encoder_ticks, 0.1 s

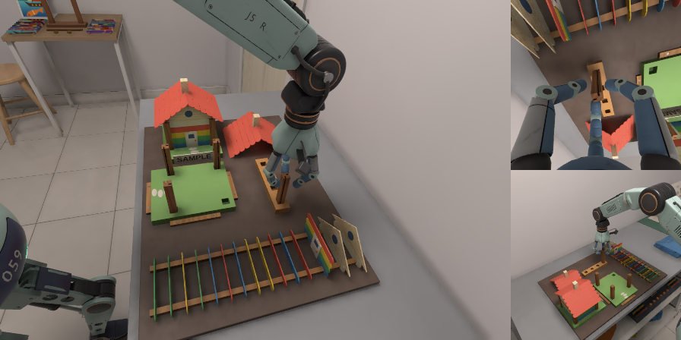R joints -2 46 69 0 58 -133, 613 20 915, 0 0 -100, -71 71 0, 32, tips 0 -24 147, 21 12 147, -21 12 146. Torso joints 283. Base. Camera 409 -334 1320, 25 67 -70, 96 -27 8
2028,2576,2829,2047,2702,531,32,0,-24,147,21,12,147,-21,12,146,283,0,0,2048

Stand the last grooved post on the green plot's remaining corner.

2028,2575,2830,2046,2702,532,24,0,-19,147,17,10,147,-17,10,146,283,0,0,2048
